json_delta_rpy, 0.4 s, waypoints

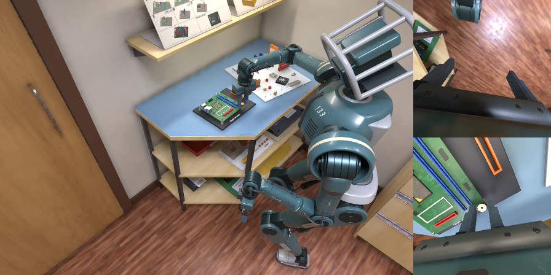R 430 -238 856, 0 0 -100, -71 -70 0, 24. L 290 229 670, 0 0 -100, 0 100 0, 110. Base. Camera 274 792 1697, 22 -65 -73, -95 -31 -2

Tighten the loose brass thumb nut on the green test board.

{"right": {"position": {"x": 0.5, "y": -0.2, "z": 0.0}, "rotation": {"roll": 0.3, "pitch": 0.5, "yaw": 55.8}}, "left": {"position": {"x": 0.1, "y": 0.0, "z": 0.0}}}
